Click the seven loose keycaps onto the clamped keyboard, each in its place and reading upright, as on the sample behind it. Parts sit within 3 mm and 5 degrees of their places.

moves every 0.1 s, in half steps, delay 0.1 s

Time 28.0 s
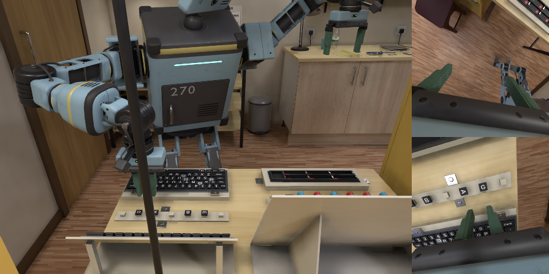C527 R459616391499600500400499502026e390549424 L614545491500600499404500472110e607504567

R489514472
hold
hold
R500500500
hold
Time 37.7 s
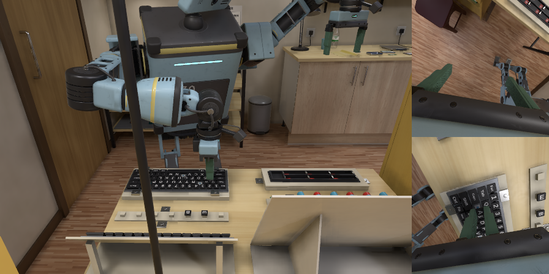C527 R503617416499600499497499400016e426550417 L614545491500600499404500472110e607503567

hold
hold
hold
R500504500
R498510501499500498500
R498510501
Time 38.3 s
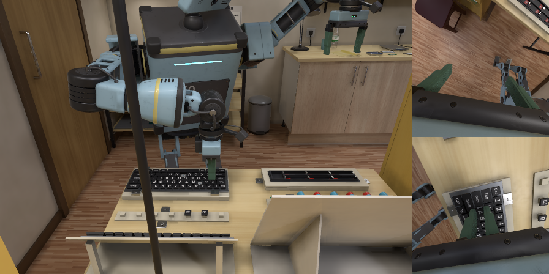C527 R503618416499600500497500400016e426550417 L614545491500600499404500472110e607503567

hold
R499502498
R500502500500500500505
R500500500
hold
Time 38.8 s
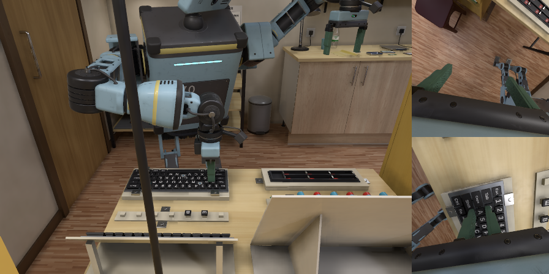C527 R502619417500600499498499400021e426551417 L614545491500600499404500472110e607503567

R500496500
R500492500
hold
hold
R499500498500500500479
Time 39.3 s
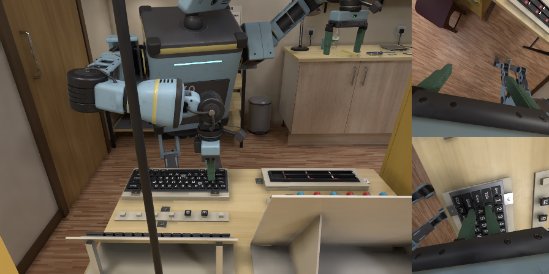C527 R503618417500600499498499400021e426551417 L614545491500600499404500472110e607503567

hold
hold
hold
hold
R500504500
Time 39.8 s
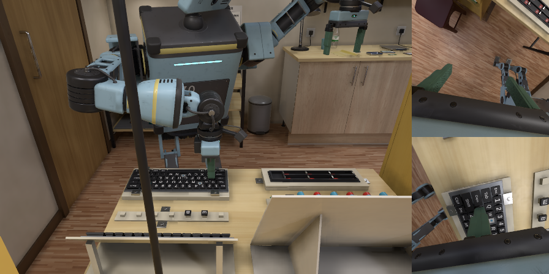C527 R502618416500600499498499400000e426551417 L614545491500600499404500472110e607503567

R500508500
R498512501
R498514501
R498516501
R498518501501500502500
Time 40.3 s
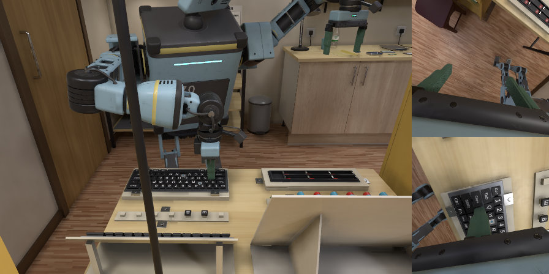C527 R502619416500600499498499400000e425551417 L614545491500600499404500472110e607503567

R498518501
hold
hold
hold
R498504501
R496492497501500502510
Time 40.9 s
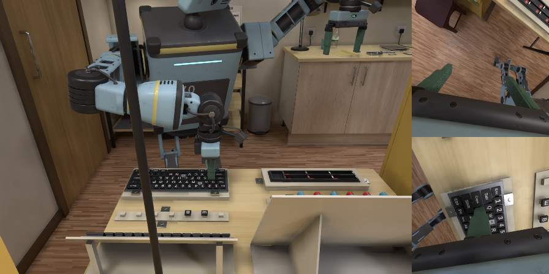C527 R502619416500600499498499400000e426551417 L614545491500600499404500472110e607503567

R495482480
R494476459499500498521e496484500
R491484429e496488500
R486492405500500500526e500498500
R486500394e509506500
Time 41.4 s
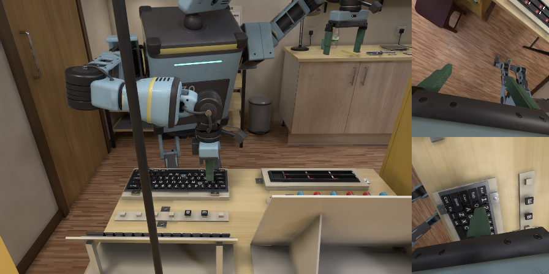C527 R501616408500600499498499400000e425549417 L614545491500600499404500472110e607504567

R485508399e513510500
R489514419e518512500
R491518444
R497512470
hold
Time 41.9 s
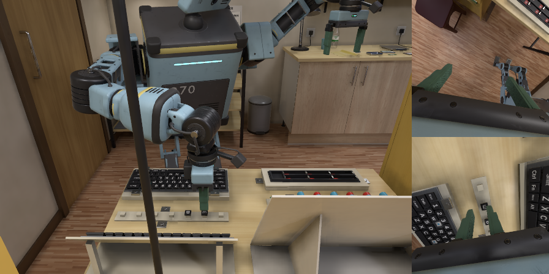C527 R498618384499600500498500400026e428552417 L614545491500600499404500472110e607503567

hold
hold
hold
R502512499
R502520499
